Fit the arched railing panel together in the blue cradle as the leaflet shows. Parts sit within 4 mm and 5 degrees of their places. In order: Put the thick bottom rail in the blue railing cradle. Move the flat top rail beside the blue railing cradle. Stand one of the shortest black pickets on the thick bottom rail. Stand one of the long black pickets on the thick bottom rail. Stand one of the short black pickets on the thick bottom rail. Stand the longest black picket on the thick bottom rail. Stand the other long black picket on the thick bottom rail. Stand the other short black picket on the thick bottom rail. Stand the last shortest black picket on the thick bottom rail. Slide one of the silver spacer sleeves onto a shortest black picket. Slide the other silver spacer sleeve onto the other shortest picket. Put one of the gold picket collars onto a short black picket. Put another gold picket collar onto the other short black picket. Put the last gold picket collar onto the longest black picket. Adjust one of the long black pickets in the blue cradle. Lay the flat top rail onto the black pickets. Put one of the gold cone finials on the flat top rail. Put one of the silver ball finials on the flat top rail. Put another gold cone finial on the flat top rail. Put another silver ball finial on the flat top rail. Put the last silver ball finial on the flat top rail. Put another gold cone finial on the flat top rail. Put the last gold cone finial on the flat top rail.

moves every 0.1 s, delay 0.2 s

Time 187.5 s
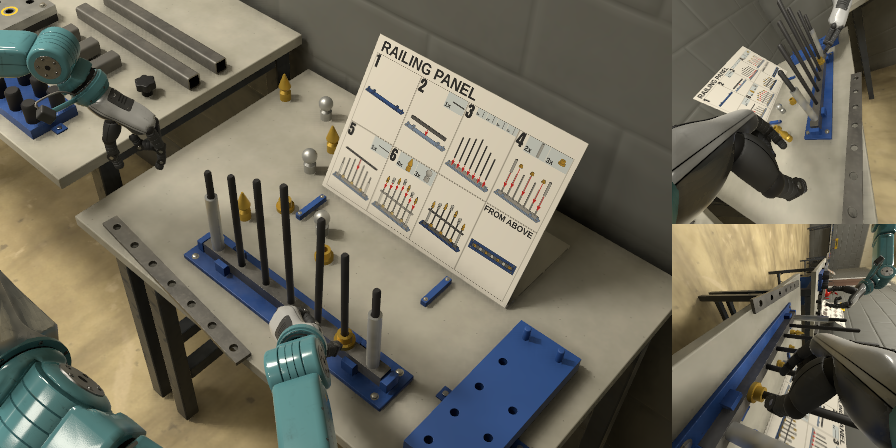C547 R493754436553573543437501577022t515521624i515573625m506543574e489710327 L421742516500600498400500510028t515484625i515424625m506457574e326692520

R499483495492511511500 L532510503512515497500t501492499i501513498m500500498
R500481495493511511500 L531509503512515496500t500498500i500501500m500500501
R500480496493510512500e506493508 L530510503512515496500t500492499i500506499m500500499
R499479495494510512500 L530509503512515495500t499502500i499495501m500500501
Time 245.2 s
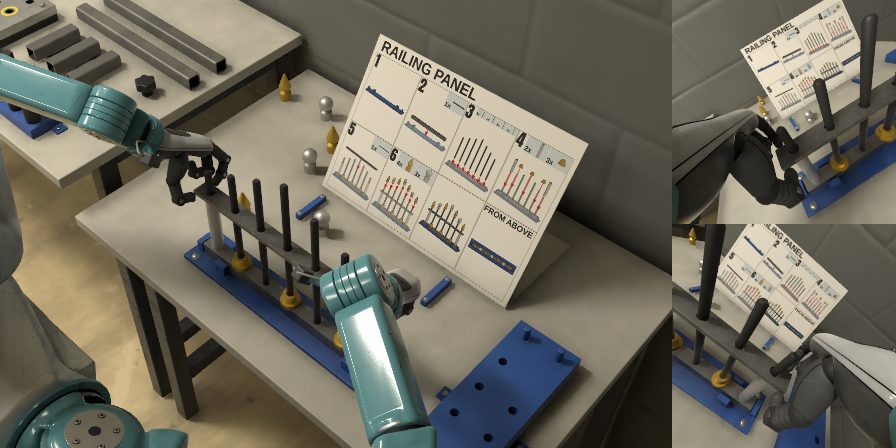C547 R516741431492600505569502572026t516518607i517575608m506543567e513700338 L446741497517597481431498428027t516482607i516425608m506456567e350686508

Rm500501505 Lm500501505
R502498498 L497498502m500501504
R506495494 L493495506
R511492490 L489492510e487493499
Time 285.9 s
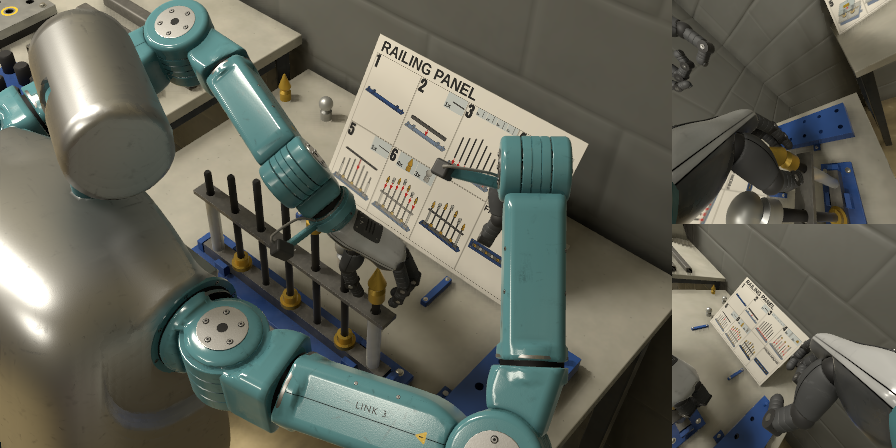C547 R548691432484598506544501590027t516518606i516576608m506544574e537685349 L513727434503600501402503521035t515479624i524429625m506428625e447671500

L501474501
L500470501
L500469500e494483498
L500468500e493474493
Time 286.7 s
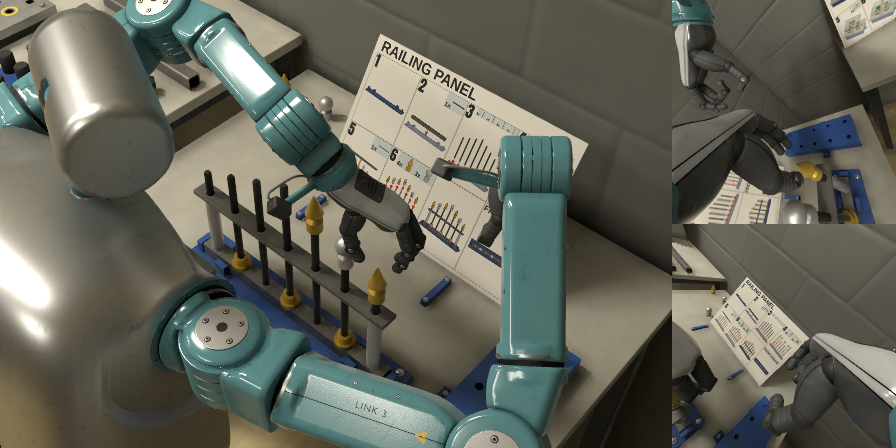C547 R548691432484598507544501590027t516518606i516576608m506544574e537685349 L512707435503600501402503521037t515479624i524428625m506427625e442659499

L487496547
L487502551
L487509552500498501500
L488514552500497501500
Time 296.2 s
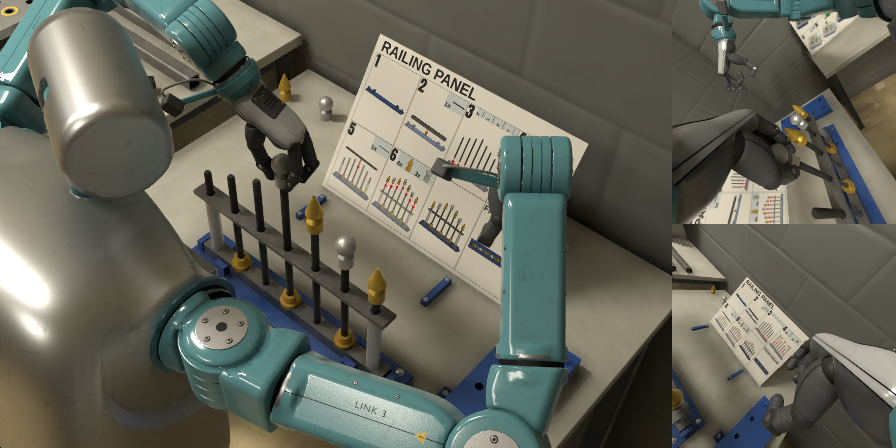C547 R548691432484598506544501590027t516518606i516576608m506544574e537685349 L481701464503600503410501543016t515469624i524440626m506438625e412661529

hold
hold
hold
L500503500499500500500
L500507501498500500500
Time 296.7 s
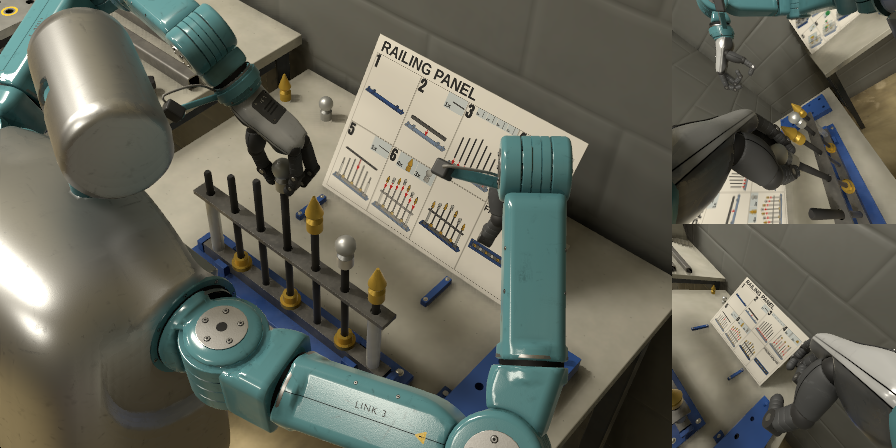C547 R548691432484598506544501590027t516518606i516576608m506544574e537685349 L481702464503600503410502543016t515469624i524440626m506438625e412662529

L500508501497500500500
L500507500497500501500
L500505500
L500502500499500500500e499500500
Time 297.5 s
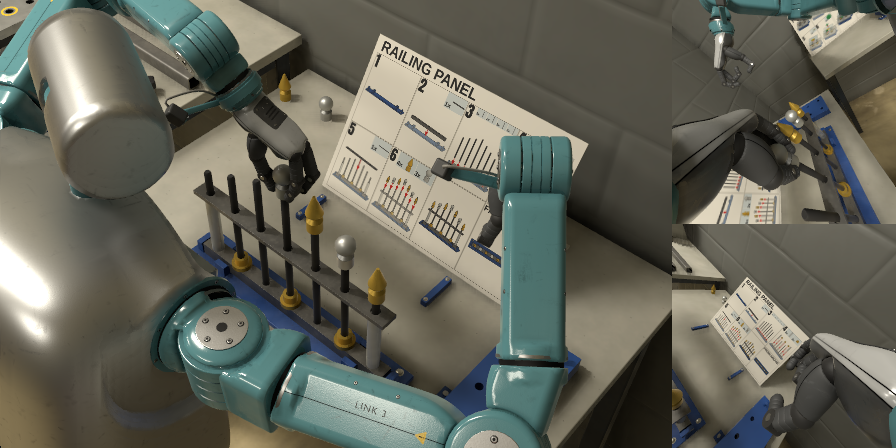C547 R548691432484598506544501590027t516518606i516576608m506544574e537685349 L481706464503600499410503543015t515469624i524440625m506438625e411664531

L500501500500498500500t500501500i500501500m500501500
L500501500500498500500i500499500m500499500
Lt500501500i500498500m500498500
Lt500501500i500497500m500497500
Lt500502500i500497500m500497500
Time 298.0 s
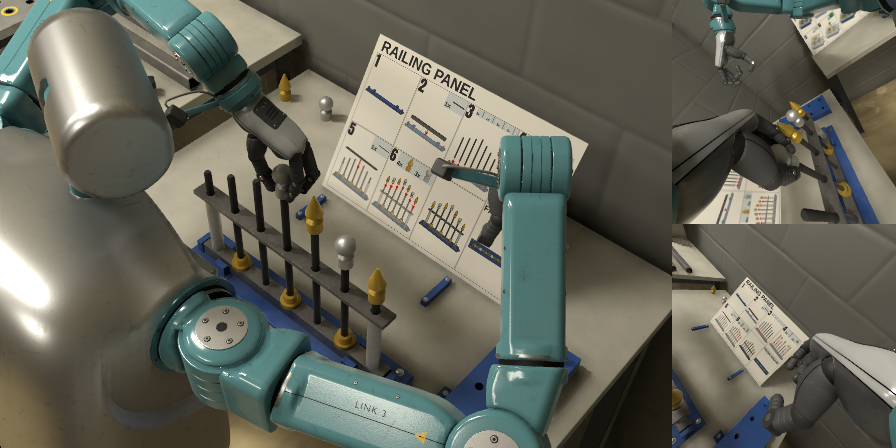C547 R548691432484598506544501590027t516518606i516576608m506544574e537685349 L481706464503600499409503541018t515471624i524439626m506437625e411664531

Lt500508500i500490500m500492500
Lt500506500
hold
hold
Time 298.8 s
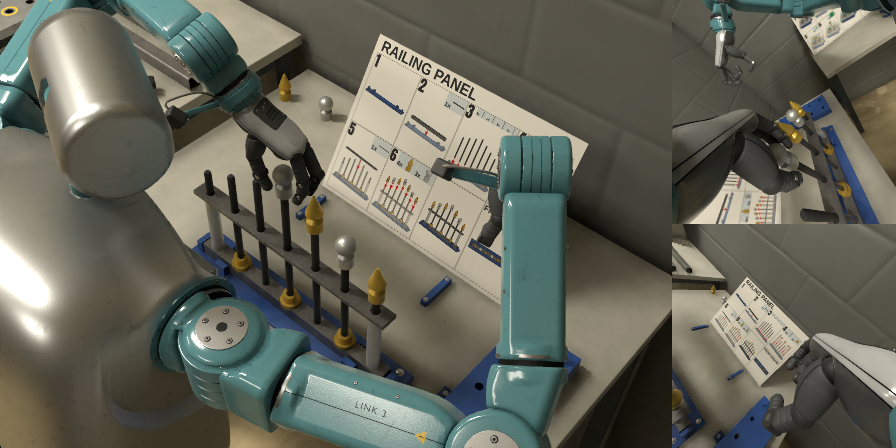C547 R548691432484598506544501590027t516518606i516576608m506544574e537685349 L481706464503600499409503541036t515478624i524428625m506428625e411664531

L500475500
L500472500
L500471500
L500476502
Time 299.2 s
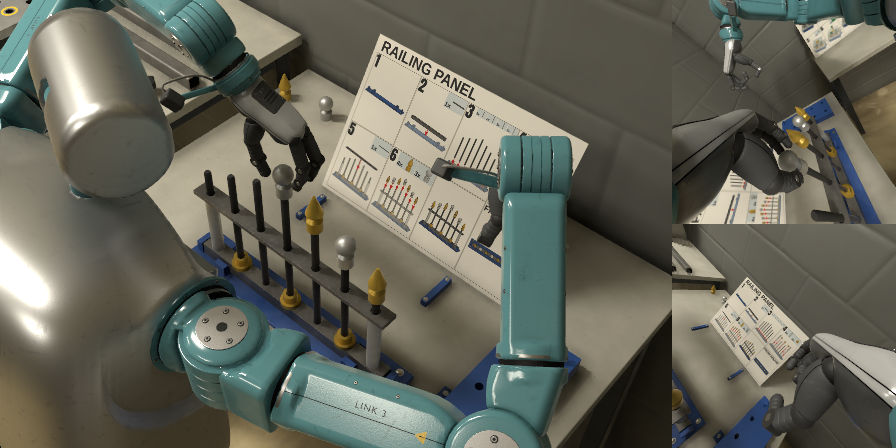C547 R548691432484598506544501590027t516518606i516576608m506544574e537685349 L481696464503600499409503541037t515479624i524427626m506427625e410660529

L500486507500498501500
L501498516499496501500
L502508529498493501500e483508511
L502517540498490501500
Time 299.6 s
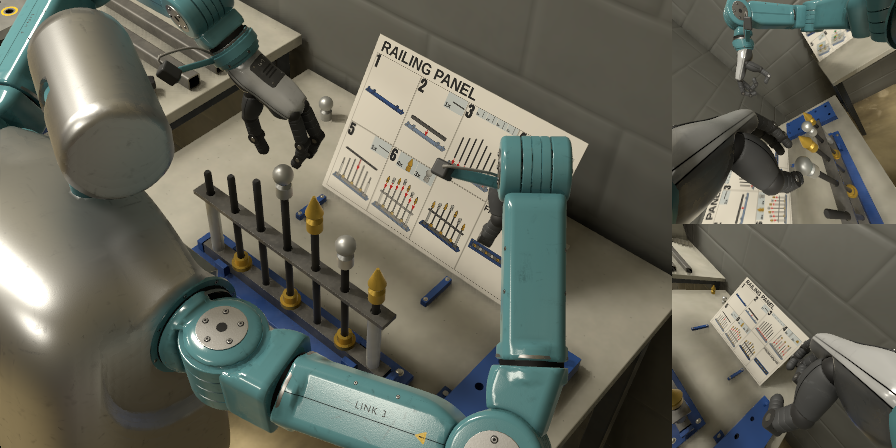C547 R548691432484598507544501590027t516518606i516576608m506544574e537685349 L481690467502600498408503538037t515479624i524427626m506427625e409658529

L502522547498489501500
L503525549497488501500
L504526549497487501500
L504527549497486501500
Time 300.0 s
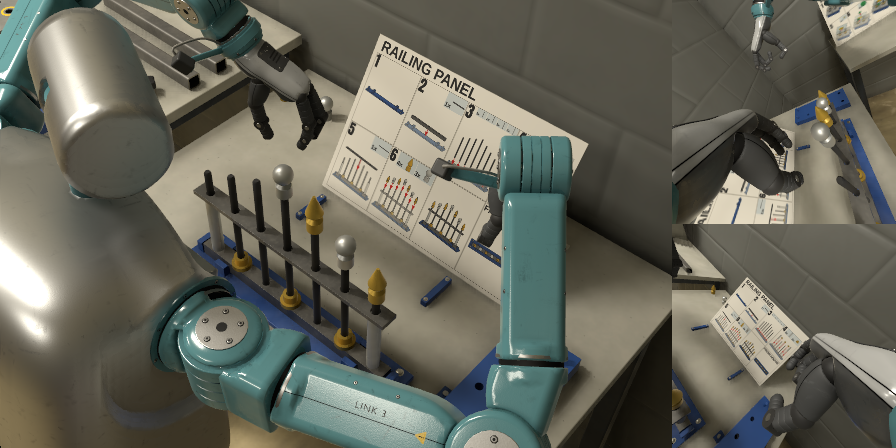C547 R548691432484598507544501590027t516518606i516576608m506544574e537685349 L482698485501600494403502524037t515479624i524427626m506427625e400666535

L504527548497485501500e482517508
L505527548497484500500e484514506
L506526548497484500500
L506527549497483500500
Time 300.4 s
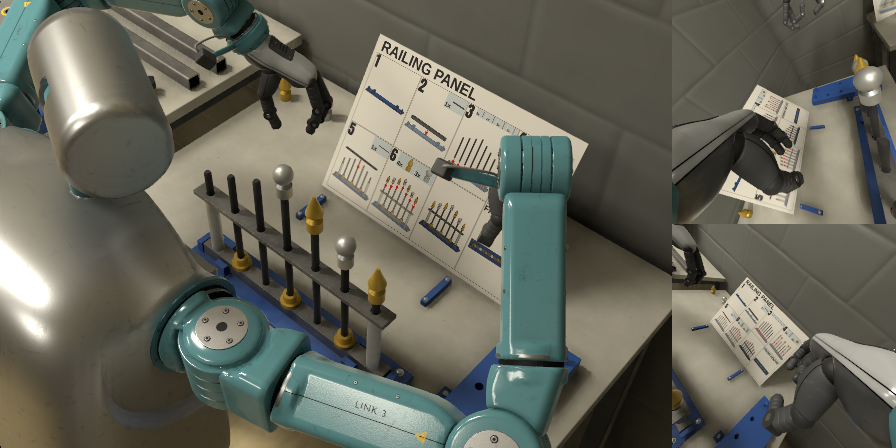C547 R548691432484598507544501590027t516518606i516576608m506544574e537685349 L484709505502599490400502502037t515479624i524427626m506427625e393673539

L506527548497482500500
L506527547497482499500
L506527548497482499500
L506527548497481499500e499510501
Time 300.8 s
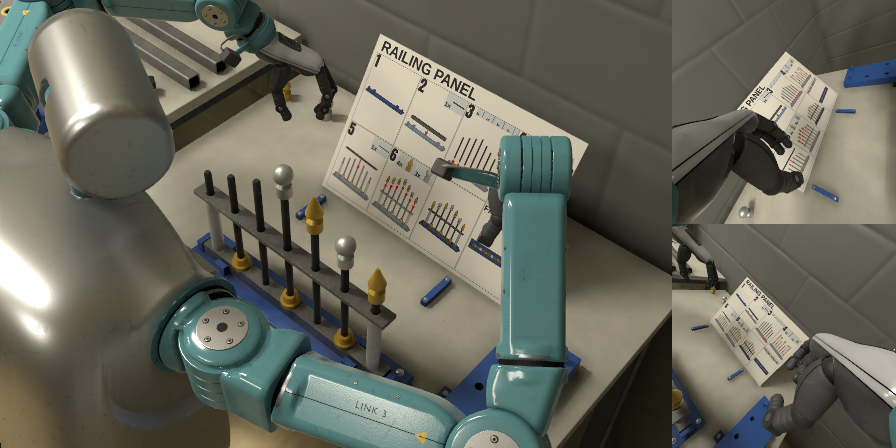C547 R548691432484598506544501590027t516518606i516576608m506544574e537685349 L487721525505599485403501477037t515479624i524427626m506427625e389680541

L506527548497481499500
L507526547497482498500
L506528548497482498500
L506527548497482498500
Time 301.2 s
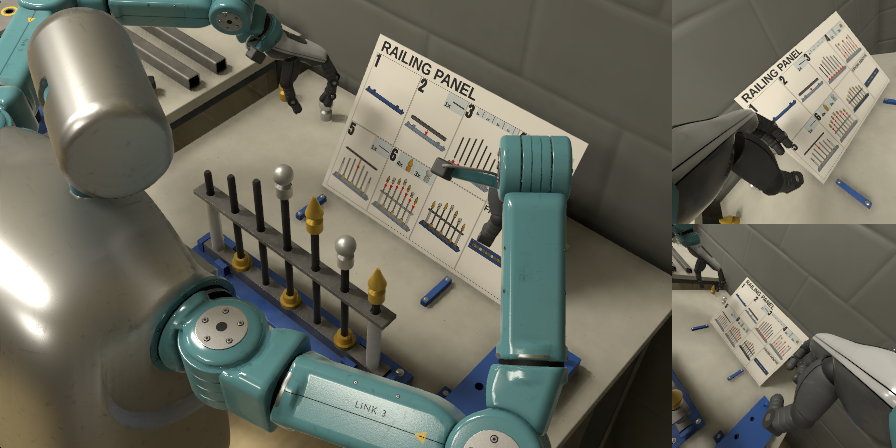C547 R548691432484598507544501590027t516518606i516576608m506544574e537685349 L490732545510598482412501452037t515479624i524427626m506427625e390685541

L505526548497482497500
L505525548497483497500
L504525549498483497500
L504524548498484496500e520513496
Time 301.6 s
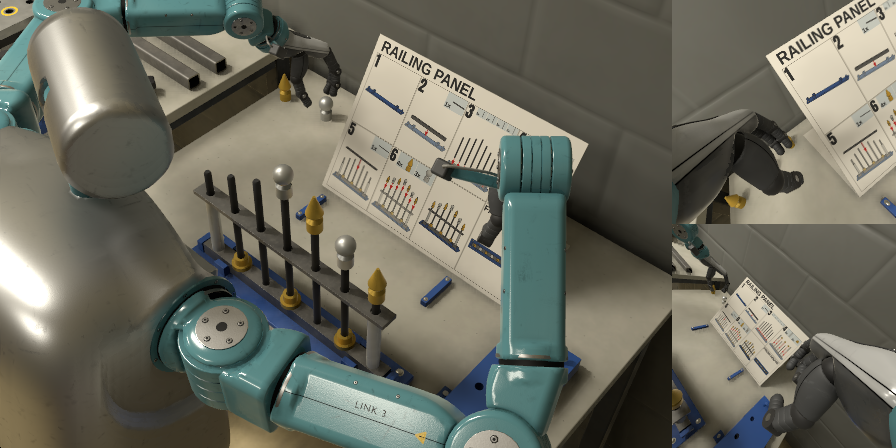C547 R548691432484598506544501590027t516518606i516576608m506544574e537685349 L492743566518596480427500431037t515479624i524427626m506427625e395692540

L504525547498485496500e524514494
L503525541498487496500e526516492
L503523529498491497500
L502516517499494498500
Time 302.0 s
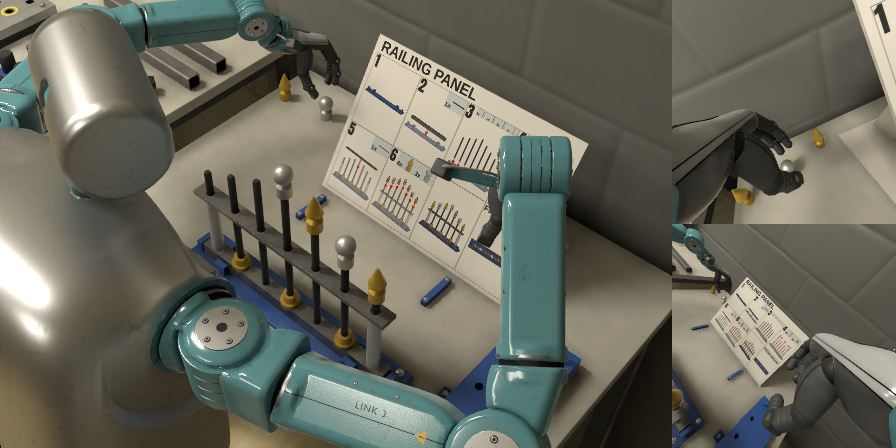C547 R548691432484598506544501590027t516518606i516576608m506544574e537685349 L493754585526595481443499418037t515479624i524427626m506427625e404699538

L502508507
L502502502
L501500500
hold
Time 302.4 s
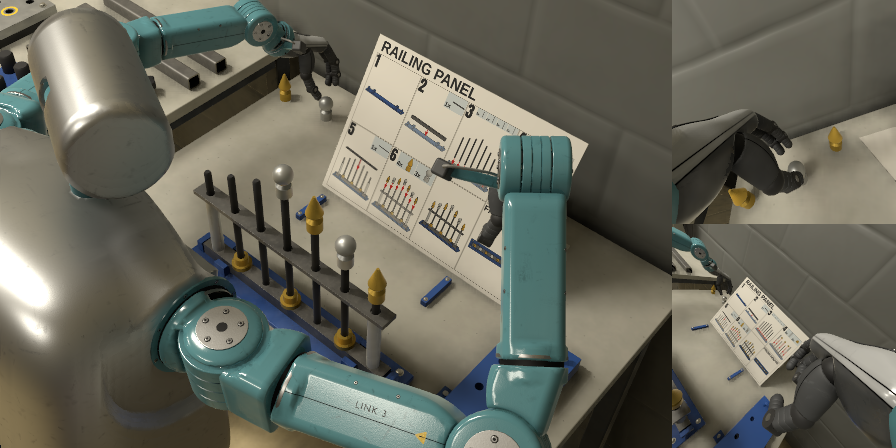C547 R548691432484598506544501590027t516518606i516576608m506544574e537685349 L494758590529594482448499415037t515479624i524427626m506427625e409702536

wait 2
L500507500
L500514500
L500520500
L500520500
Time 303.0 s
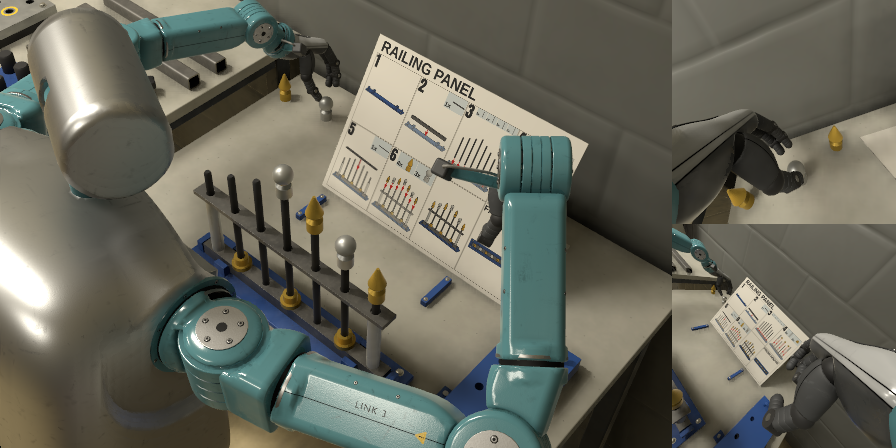C547 R548691432484598506544501590027t516518606i516576608m506544574e537685349 L494761590529594482448500415037t515479624i524427626m506427625e410703535

L500521500501500500500
L501521500
L500520500
L500516500
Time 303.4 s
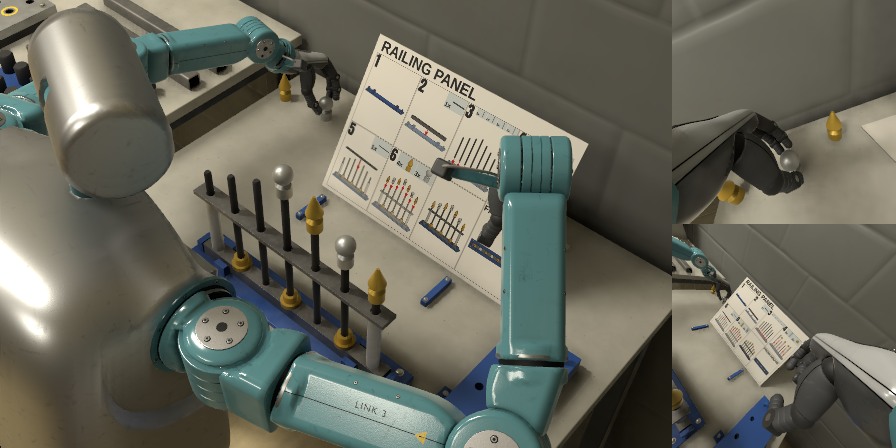C547 R548691432484598506544501590027t516518606i516576608m506544574e537685349 L494770590529594482448500415037t515479624i524427626m506427625e413708533

L500509500
hold
hold
hold
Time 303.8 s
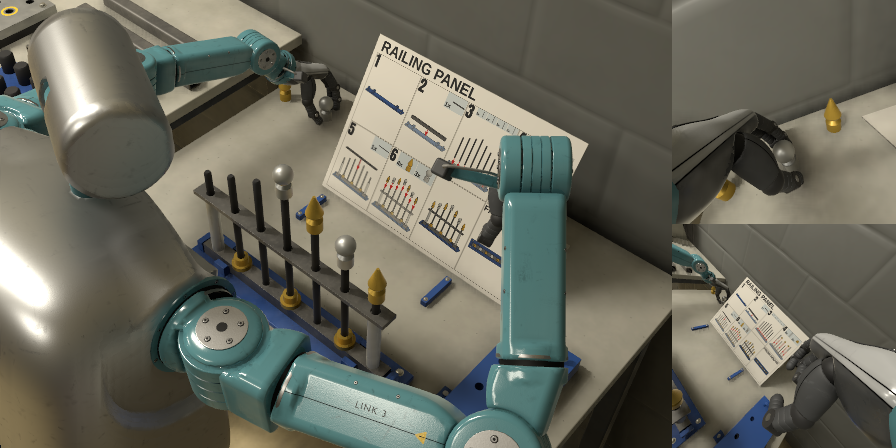C547 R548691432484598506544501590027t516518606i516576608m506544574e537685349 L494774590529594483448501415037t515479624i524427626m506427625e415711531

hold
L500502500t500495500i500506500m500505500
hold
L499503500i500506500
Lt500496500i500506500m500504500
Li500506500m500504500
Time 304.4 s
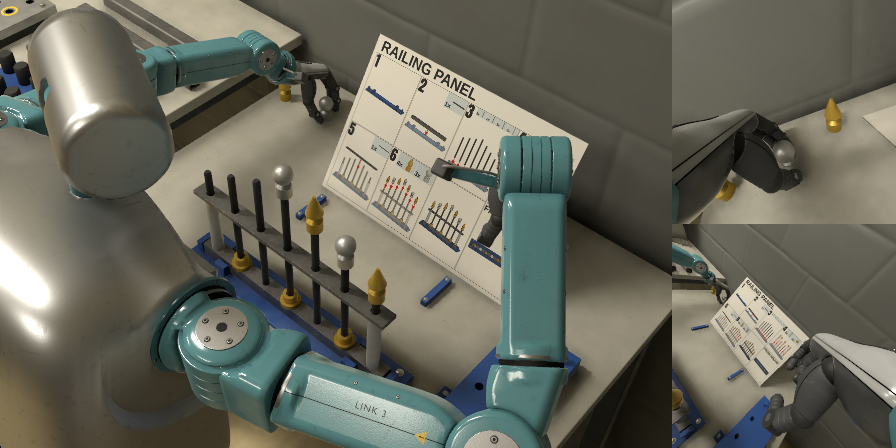C547 R548691432484598506544501590027t516518606i516576608m506544574e537685349 L494774590529594483448501415028t515475624i524433626m506431625e415711531

Lt500497500i500506499m500504500
Lt500496500i500506500m500504501
Lt500496500i499500500m500504501
Lt500501500m500504501
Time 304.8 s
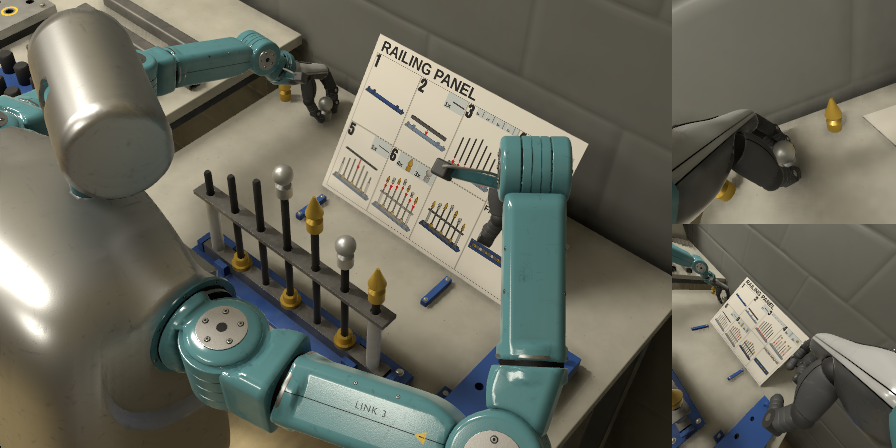C547 R548691432484598506544501590027t516518606i516576608m506544574e537685349 L494774590529594483448501415020t515472624i524439625m507435625e415711531

Lm500505500
Lt500496499i500504499m500501499
Lt501489498i500507499m499502499
Lt501484496i499508498m499504498
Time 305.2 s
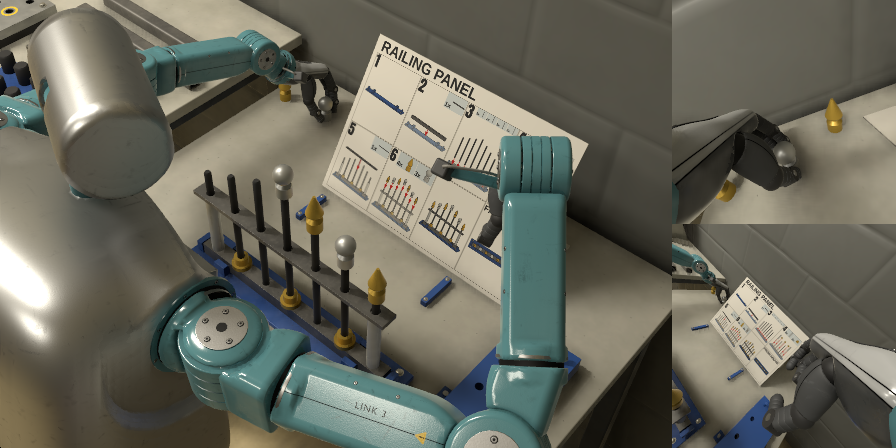C547 R548691432484598506544501590027t516518606i516576608m506544574e537685349 L494774590529594483448501415019t515472624i524439625m507438625e415711531

Lm499505498
Li498507497m500506498
L499501499
L499494499i499507498
L499486499
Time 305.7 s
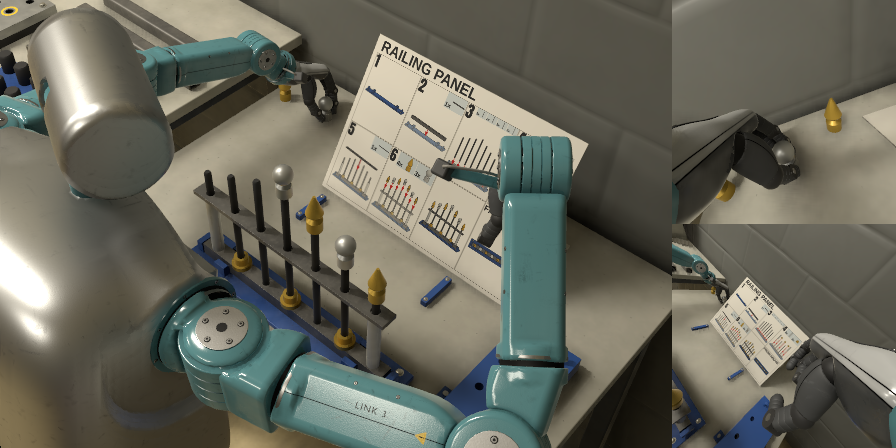C547 R548691432484598506544501590027t516518606i516576608m506544574e537685349 L494774590529594483448501415015t515469624i524440625m506438624e415711531

L499478494500503499500t501488497
L497473487500507499500t501490497i499506498m500505498
L495469475499512500500t502488497i498507498e467480515
L493464464499516500500t502487496m499506498e464478515
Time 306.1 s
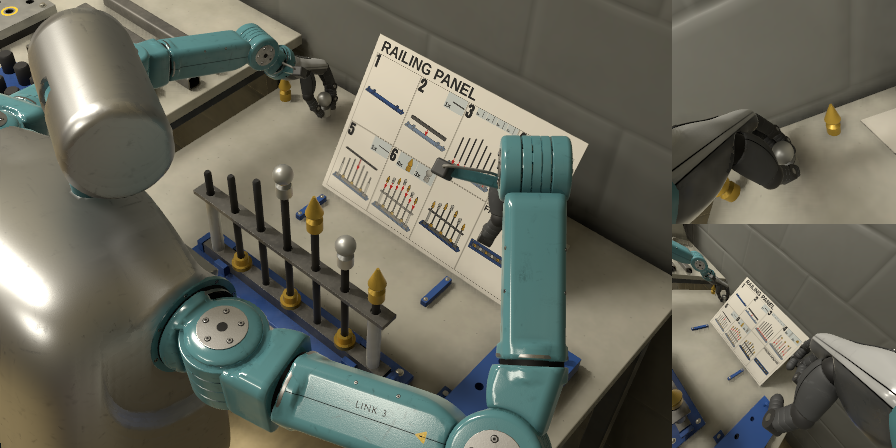C547 R548691432484598506544501590027t516518606i516576608m506544574e537685349 L494770589529594482446501416015t515469624i524440626m507437625e411708534

L490464457500519500500e463480512
L488466455500520500500e467484508
L488469453499521500500i499508497e471487505
L488470452499521500500e475489504
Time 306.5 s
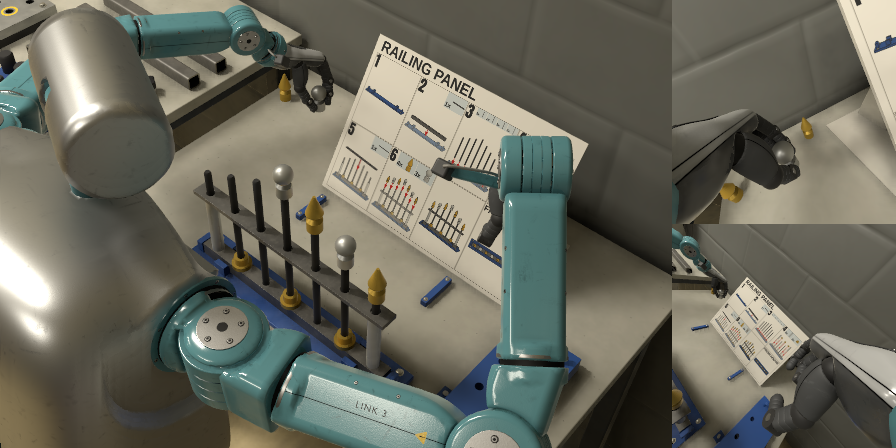C547 R548691432484598507544501590027t516518606i516576608m506544574e537685349 L490755573524594476428501431015t515469624i524440626m506438625e393699540

L487472451499521500500e477490502
L486474450499520500500
L486474450499520500500
L485475450499520500500
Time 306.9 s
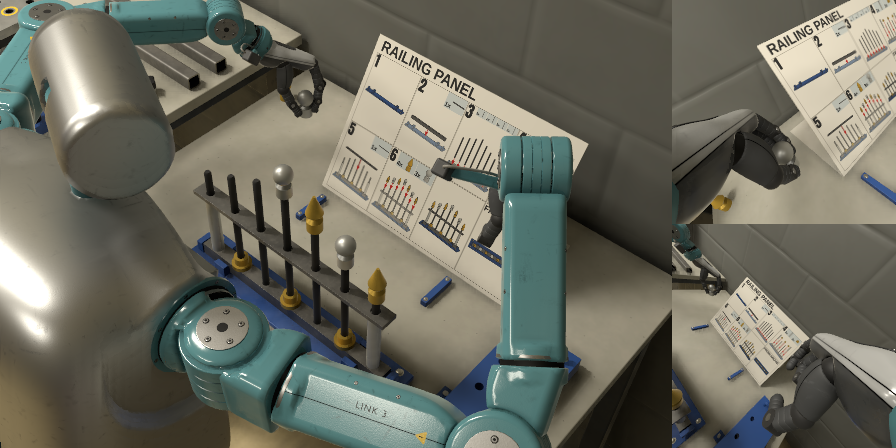C547 R548691432484598506544501590027t516518606i516576608m506544574e537685349 L484743553516594470411501455015t515469624i524441625m506438625e383694541

L485476450499520500500
L485476449499520501500e493491500
L485475449499520501500e496490500
L485475449499520500500e498491500
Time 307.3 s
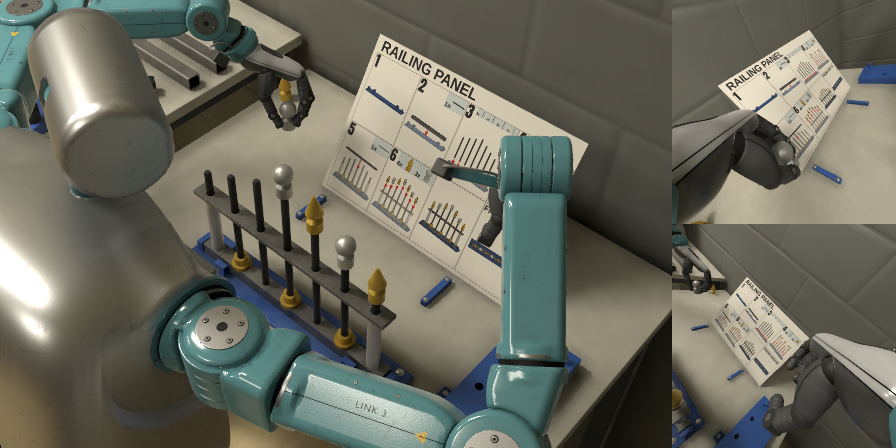C547 R548691432484598506544501590027t516518606i516576608m506544574e537685349 L477733532507594467402501481015t515469624i524441625m506438625e377692541

L485475450499520500500e500492500
L484475451499520500500e504491500
L483474451499520500500
L483474451499519500500
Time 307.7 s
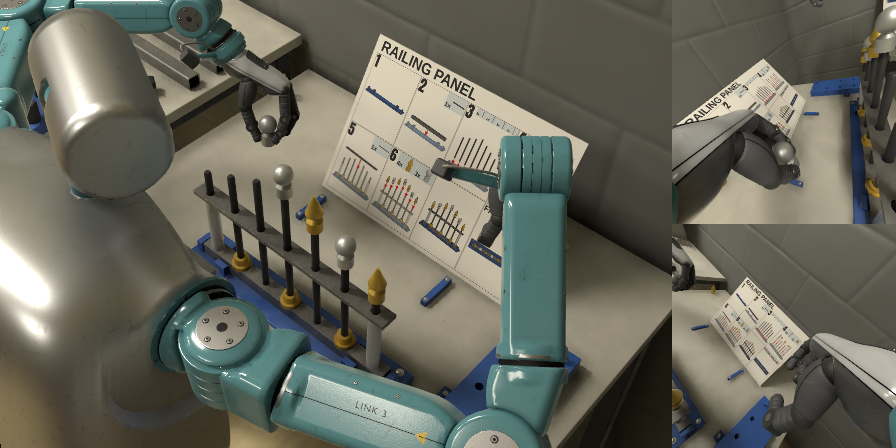C547 R548691432484598506544501590027t516518606i516576608m506544574e537685349 L470723511497594466400500509015t515469624i524441625m506438625e377688541

L484476454500518500500
L484481458500516500500
L488490470499512500500
L493498482499507501500
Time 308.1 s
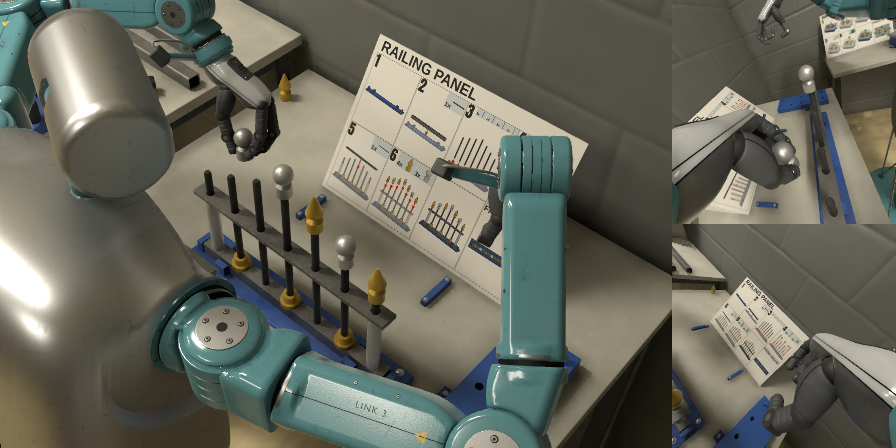C547 R548691432484598506544501590027t516518606i516576608m506544574e537685349 L463715494490594468405500532015t515469624i524441625m506438625e380685541

L498500492499504501500
L500500497
hold
hold
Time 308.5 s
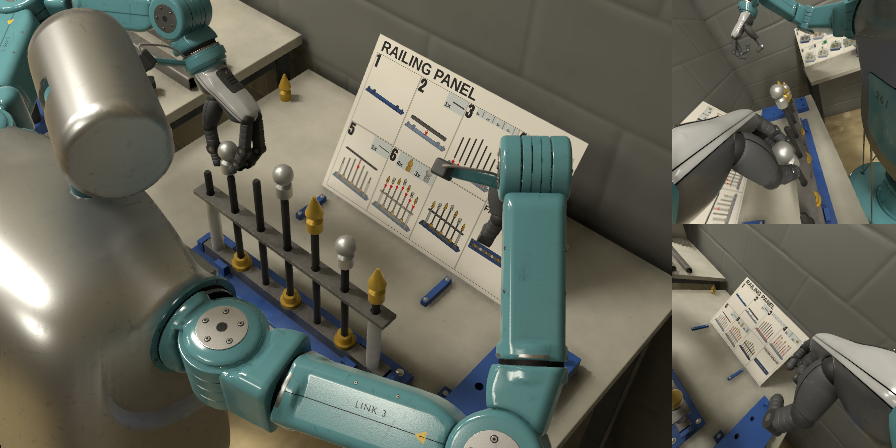C547 R548691432484598506544501590027t516518606i516576608m506544574e537685349 L460712484485594469410500543015t515469624i524441625m506438625e383685541

hold
L500501499503500497500e495495500
L500503498506500495500
L500506498505500496500
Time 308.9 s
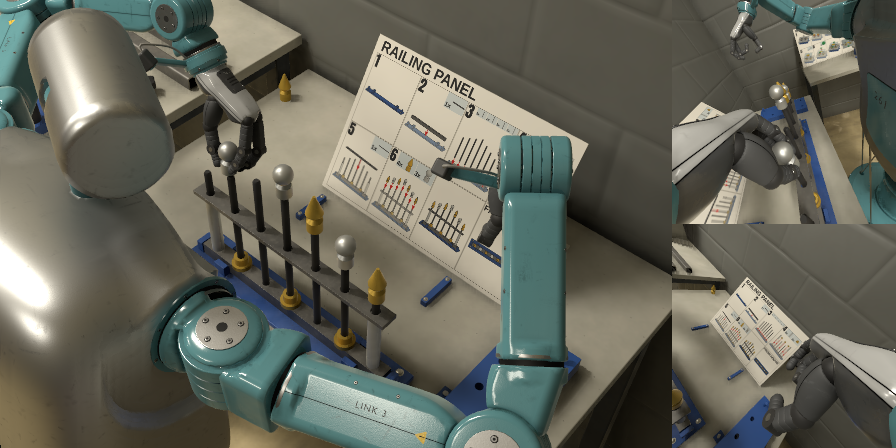C547 R548691432484598506544501590027t516518606i516576608m506544574e537685349 L460713484486595470410501543015t515469624i524441625m506438625e382684541

L500509499
L500507500
hold
hold
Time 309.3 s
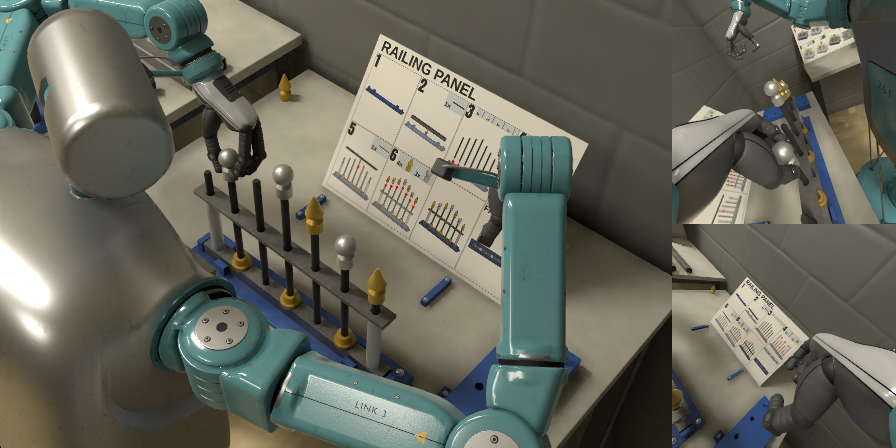C547 R548691432484598506544501590027t516518606i516576608m506544574e537685349 L460716484490596475410502543015t515469624i524441625m506438625e381684541

hold
hold
L500503500
L500507500
L500509500499500500500
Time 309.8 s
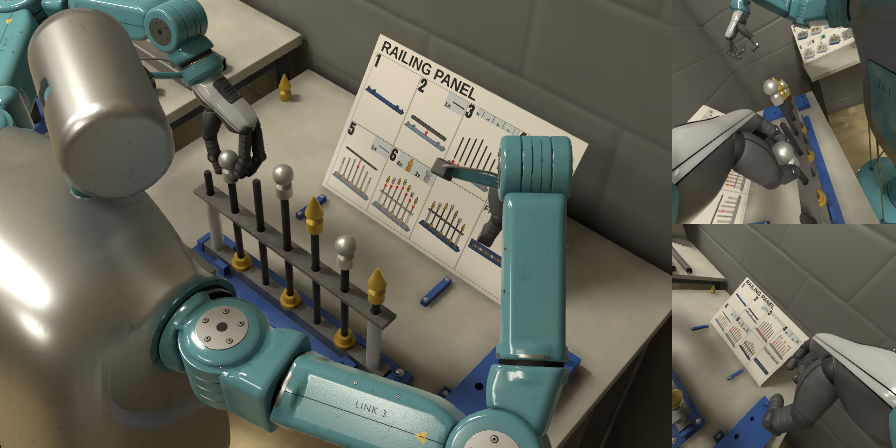C547 R548691432484598506544501590027t516518606i516576608m506544574e537685349 L460716484490596475410502543015t515469624i524441625m506438625e381684541

L500508500
hold
hold
hold
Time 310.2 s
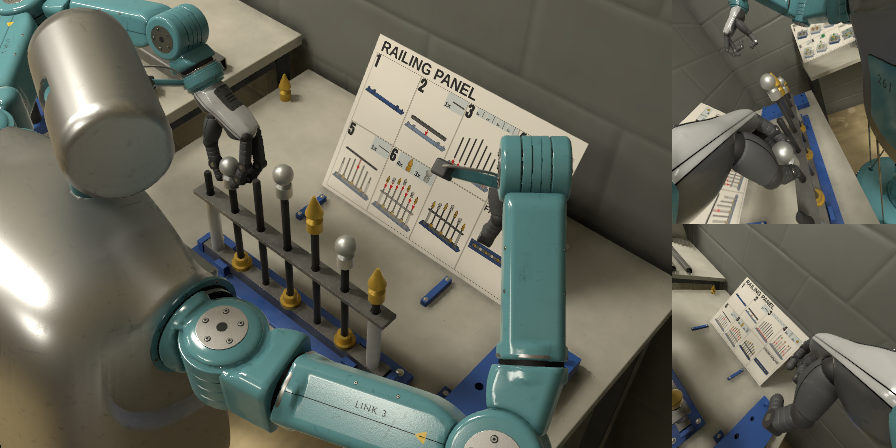C547 R548691432484598506544501590027t516518606i516576608m506544574e537685349 L460719484490596474410502543015t515469624i524441625m506438625e381686541

L500501500500498500500t500494499i499504499m500503499
L500501500500497500500t500499500i500501500m500501500
Lt500501500i500499500m500499500
Lt500501500i500498500m500498500
Lt500502500i500497500m500497500
